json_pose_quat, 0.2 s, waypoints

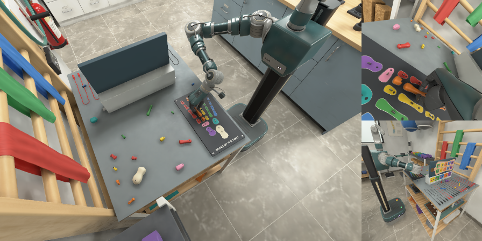R 501 -99 826, 2 3 -100, 99 -14 1, 0, tips 16 36 123, 16 57 124, 6 44 69, -10 40 61, -21 40 56. Base. Camera 878 309 1692, -26 -41 -88, -82 58 -2
{"arm": {"position": [0.501, -0.099, 0.826], "rotation": [0.007, -0.753, -0.658, -0.016], "gripper": 0.000, "thumb": [0.016, 0.036, 0.123], "index": [0.016, 0.057, 0.124], "middle": [0.006, 0.044, 0.069], "ring": [-0.010, 0.040, 0.061], "little": [-0.021, 0.040, 0.056]}, "base": [0.000, 0.000, 0.000]}

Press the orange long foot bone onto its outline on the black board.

{"arm": {"thumb": [0.016, 0.046, 0.120], "index": [0.018, 0.048, 0.121], "middle": [0.006, 0.044, 0.066], "ring": [-0.010, 0.041, 0.059], "little": [-0.021, 0.041, 0.054]}}
